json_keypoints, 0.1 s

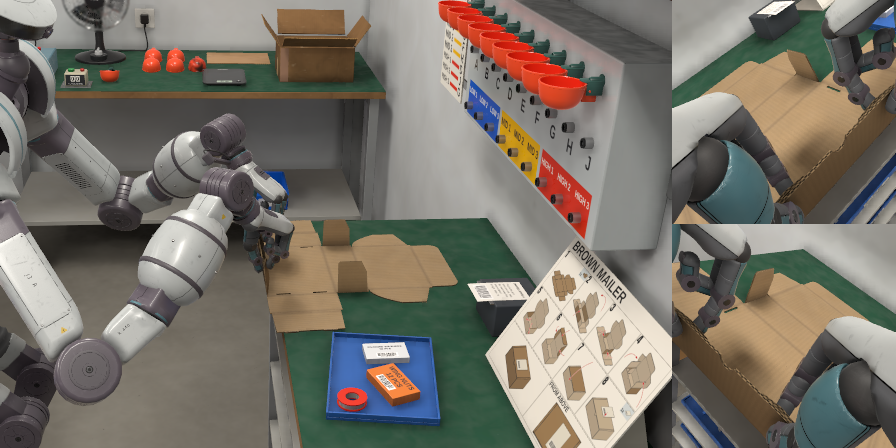R 665 -81 62, -5 13 -99, 93 38 0, 0, tips 22 42 152, 25 68 153, 9 56 79. L 666 73 62, -5 -13 -99, -93 36 0, 3, tips 23 -37 153, 25 -64 153, 9 -56 78. Base. Camera 543 -1820 952, 14 90 -41, 99 -14 4
{"right": {"points": [671.0, -96.1, 180.7, 655.5, -84.4, 61.9, 674.0, -76.9, 61.9], "thumb": [22.2, 41.8, 152.1], "index": [24.9, 68.1, 152.8], "middle": [8.9, 55.9, 78.5]}, "left": {"points": [672.1, 89.2, 180.6, 655.4, 77.5, 61.7, 676.8, 69.3, 61.7], "thumb": [22.6, -36.8, 152.6], "index": [25.3, -64.1, 153.0], "middle": [8.8, -56.0, 78.4]}, "base": [0.0, 0.0, 0.000]}

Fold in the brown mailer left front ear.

{"right": {"points": [673.1, -98.8, 178.7, 656.9, -87.4, 59.9, 675.7, -79.6, 59.9], "index": [24.9, 68.2, 152.8], "middle": [8.9, 56.0, 78.5]}, "left": {"points": [675.4, 92.0, 179.6, 659.3, 80.3, 60.8, 678.1, 72.9, 60.7], "thumb": [22.7, -36.7, 152.6], "middle": [8.8, -56.1, 78.3]}}
